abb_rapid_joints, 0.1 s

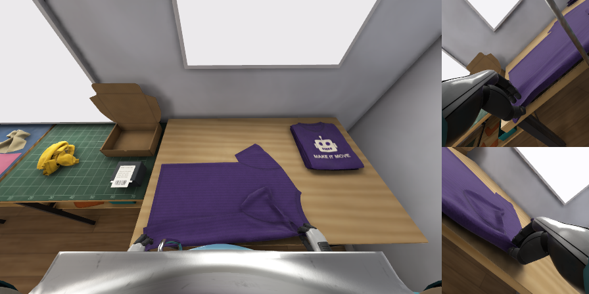R joints -6 68 -81 116 -65 -64 126, 193 -309 38, 30 0 -95, 95 2 30, 0, tips 16 43 122, 20 58 125, 4 57 125. L joints -59 5 4 114 -9 5 15, 155 266 31, 34 0 -94, -94 -1 -34, 18, tips 15 -30 125, 21 -63 125, 4 -64 126. Torso joints 400. Base. Head 0 52. Camera 115 0 689, 62 0 -79, 0 -100 0
T_ROB_R: MoveAbsJ [-5.6,68.3,-80.6,115.6,-65.4,-64.3,125.8], vmax, fine, tool0;
T_ROB_R: g_MoveTo 0.0;
T_ROB_R: Set_thumb [16.3,43.0,122.0];
T_ROB_R: Set_index [19.7,58.2,125.1];
T_ROB_R: Set_middle [4.4,56.5,125.2];
T_ROB_L: MoveAbsJ [-58.7,4.9,4.1,113.7,-8.8,5.2,15.3], vmax, fine, tool0;
T_ROB_L: g_MoveTo 18.5;
T_ROB_L: Set_thumb [14.6,-29.9,124.9];
T_ROB_L: Set_index [20.8,-62.9,125.5];
T_ROB_L: Set_middle [3.9,-63.9,125.9];
Set_torso [399.8];
Set_base [0.0,0.0,0.0];
Set_head [0.0,52.0];

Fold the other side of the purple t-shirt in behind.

T_ROB_R: Set_thumb [20.1,73.8,103.8];
T_ROB_R: Set_index [19.8,32.8,112.8];
T_ROB_R: Set_middle [4.7,44.5,118.5];
T_ROB_L: MoveAbsJ [-59.0,4.8,4.3,113.9,-8.8,5.9,15.3], vmax, fine, tool0;
T_ROB_L: g_MoveTo 22.1;
T_ROB_L: Set_thumb [15.5,-27.9,124.0];
T_ROB_L: Set_index [20.7,-65.8,125.4];
T_ROB_L: Set_middle [3.9,-66.6,125.3];
Set_base [0.0,-0.1,0.0];
